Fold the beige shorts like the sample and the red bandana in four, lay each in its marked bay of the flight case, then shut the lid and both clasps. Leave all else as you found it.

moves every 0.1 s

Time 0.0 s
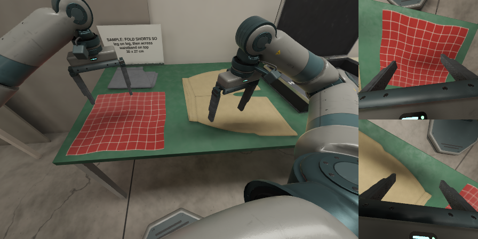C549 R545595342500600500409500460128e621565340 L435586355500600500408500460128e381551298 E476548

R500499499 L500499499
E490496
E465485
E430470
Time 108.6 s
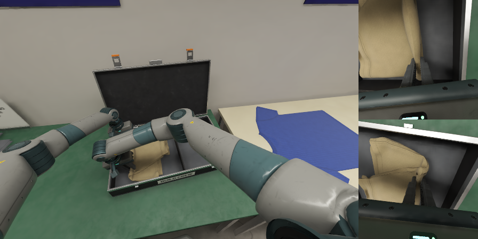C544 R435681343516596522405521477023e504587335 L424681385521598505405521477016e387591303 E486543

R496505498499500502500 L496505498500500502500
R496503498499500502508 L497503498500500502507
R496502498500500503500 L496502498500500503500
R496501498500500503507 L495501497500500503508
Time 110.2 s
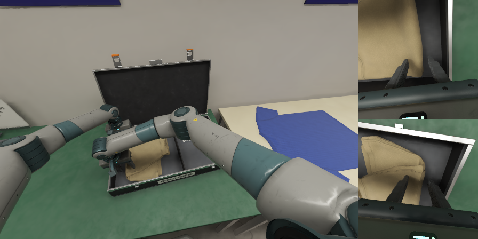C544 R429676341505598520403510476056e507585337 L419676383509600502403510476056e385586304 E486543

R505465497499500503500 L502465496499500503500
R509464496499500503500 L502464495499500503500
R513461495499500503500 L502461494499500503500
R518459494499500503500 L502459492499500504500
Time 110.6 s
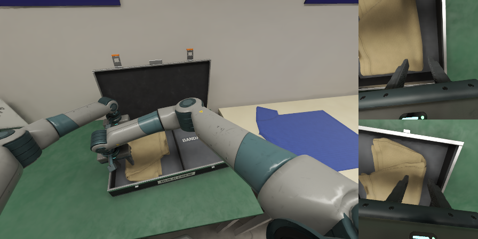C544 R431665340502598519403506476056e512579341 L419665382506600502403506476056e382580304 E486543

R522456493499500503500 L503456491499500504500e494474503
R525454493499500503500 L504454490499500504500
R528452493499500503500 L504451490499500503500
R529452492499500503500 L504452489499500503500
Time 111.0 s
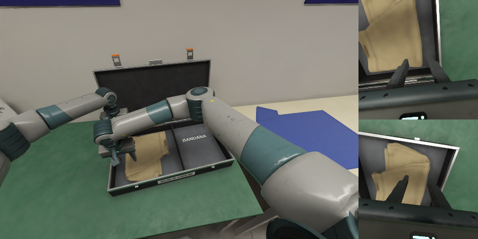C544 R438651338498598518403502476056e521571347 L420652379502600501403502476056e379571304 E486543

R523465494499500502500 L504463492499500502500
R513479496
R506492498
hold
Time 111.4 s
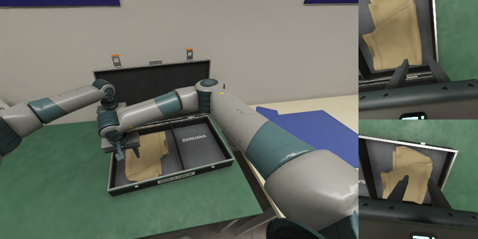C544 R443642337496598517403500476056e526566350 L420643378500600500403500476056e377567304 E486543

hold
hold
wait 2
R502499499 L502499499
R503499500 L503499499
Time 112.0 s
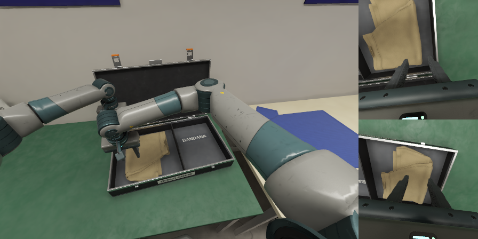C544 R443642337496598517403501476056e526566350 L420643378500600500403500476056e378567304 E486543

R504499500 L504499499
hold
hold
hold
